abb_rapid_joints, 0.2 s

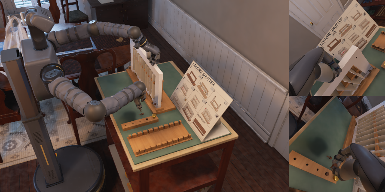R joints 97 71 -108 105 110 -53 -61, 486 -300 129, 17 -14 -98, 14 98 -11, 6, tips 15 37 123, 23 58 125, 6 58 124, -10 42 56, -22 42 51. L joints 103 -11 -86 50 75 -70 41, 629 -174 318, 1 -1 -100, -91 40 -1, 0, tips 9 -43 123, 19 -45 124, 6 -44 67, -10 -41 59, -22 -40 54. Torso joints 733. Base. Camera 47 -1435 1191, 30 72 -63, 92 -39 -1
T_ROB_R: MoveAbsJ [97.2,71.1,-107.7,105.2,110.2,-53.0,-61.1], vmax, fine, tool0;
T_ROB_R: g_MoveTo 5.6;
T_ROB_R: Set_thumb [15.2,37.2,123.1];
T_ROB_R: Set_index [23.2,57.8,124.9];
T_ROB_R: Set_middle [6.5,57.8,124.1];
T_ROB_R: Set_ring [-10.2,41.9,56.3];
T_ROB_R: Set_little [-22.1,42.0,50.8];
T_ROB_L: MoveAbsJ [102.8,-10.8,-85.9,50.2,75.1,-69.8,40.7], vmax, fine, tool0;
T_ROB_L: g_MoveTo 0.0;
T_ROB_L: Set_thumb [9.0,-43.1,122.6];
T_ROB_L: Set_index [18.6,-44.7,123.5];
T_ROB_L: Set_middle [6.3,-44.3,67.3];
T_ROB_L: Set_ring [-9.7,-41.2,59.5];
T_ROB_L: Set_little [-21.7,-40.3,53.7];
Set_torso [732.7];
Set_base [0.0,0.0,0.0];

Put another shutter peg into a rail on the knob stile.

T_ROB_R: MoveAbsJ [99.1,72.0,-108.3,111.8,97.3,-46.6,-48.8], vmax, fine, tool0;
T_ROB_R: g_MoveTo 0.0;
T_ROB_R: Set_thumb [16.1,46.1,120.1];
T_ROB_R: Set_index [22.3,52.9,123.3];
T_ROB_R: Set_middle [6.2,54.6,123.1];
T_ROB_R: Set_ring [-10.6,42.2,56.0];
T_ROB_R: Set_little [-21.5,41.3,51.0];
T_ROB_L: MoveAbsJ [101.4,-11.4,-86.6,49.0,74.8,-69.0,40.0], vmax, fine, tool0;
T_ROB_L: Set_thumb [16.2,-51.1,120.4];
T_ROB_L: Set_index [19.0,-39.5,121.3];
T_ROB_L: Set_middle [6.3,-44.3,67.5];
T_ROB_L: Set_ring [-9.7,-41.3,59.8];
T_ROB_L: Set_little [-21.4,-40.3,53.6];
